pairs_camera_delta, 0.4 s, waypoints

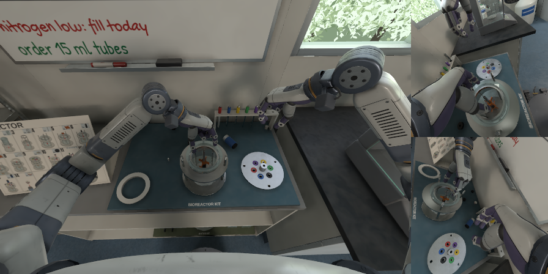R 204 -47 489, 0 64 77, -77 -49 41, 25, tips 15 27 124, 24 67 125, 6 67 125, -10 40 66, -22 39 60. L -4 31 536, 12 80 59, -94 29 -20, 40, tips 15 -10 127, 14 -86 127, 6 -44 74, -10 -40 66, -22 -39 60. Base. Head 0 50. Camera 1438, 0 -64 -77

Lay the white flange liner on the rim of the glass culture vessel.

R: rotation rx=-0.1 ry=-0.2 rz=-0.4 thumb thumb_x=+0 thumb_y=+0 thumb_z=+0 index index_x=+0 index_y=+0 index_z=+0 middle middle_x=+0 middle_y=+1 middle_z=+0 ring ring_x=+0 ring_y=+0 ring_z=+0 little little_x=+1 little_y=+0 little_z=-1 | L: position x=+0 y=+0 z=+0 grip=+31 thumb thumb_x=+1 thumb_y=+22 thumb_z=-4 index index_x=+0 index_y=-19 index_z=-4 middle middle_x=+0 middle_y=+0 middle_z=+0 ring ring_x=+0 ring_y=+0 ring_z=+0 little little_x=+0 little_y=+0 little_z=+0 | base forward=+0 left=+0 turn_left=+0.0 | head pan=-0.5 tilt=-0.1
